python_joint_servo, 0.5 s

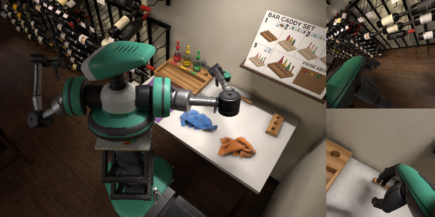R joints 70 112 -76 119 54 -55 71, 392 -564 130, 6 -5 -100, 70 -71 7, 36, tips 15 21 125, 24 72 125, 6 72 125, -10 40 66, -21 39 60. L joints -6 51 48 124 65 -95 3, 384 456 203, 0 0 -100, -100 0 0, 96, tips 15 12 123, 21 -106 124, 4 -106 125, -13 -107 122, -28 -104 102. Torso joints 236. Base. Camera -704 -238 1169, 64 3 -77, 3 -100 -1
right.servo_j([1.225, 1.953, -1.321, 2.069, 0.937, -0.956, 1.239])
right.gripper.move(0.036)
right.move_thumb(0.015, 0.021, 0.125)
right.move_index(0.024, 0.072, 0.125)
right.move_middle(0.006, 0.072, 0.125)
right.move_ring(-0.010, 0.040, 0.066)
right.move_little(-0.021, 0.039, 0.060)
left.servo_j([-0.106, 0.885, 0.831, 2.170, 1.135, -1.664, 0.051])
left.gripper.move(0.096)
left.move_thumb(0.015, 0.012, 0.123)
left.move_index(0.021, -0.106, 0.124)
left.move_middle(0.004, -0.106, 0.125)
left.move_ring(-0.013, -0.107, 0.122)
left.move_little(-0.028, -0.104, 0.102)
torso.move(0.236)
base.move(0.000, 0.000, 0.000)

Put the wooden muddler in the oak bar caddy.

right.servo_j([1.146, 1.927, -1.482, 1.810, 0.908, -0.581, 1.143])
right.move_ring(-0.010, 0.040, 0.065)
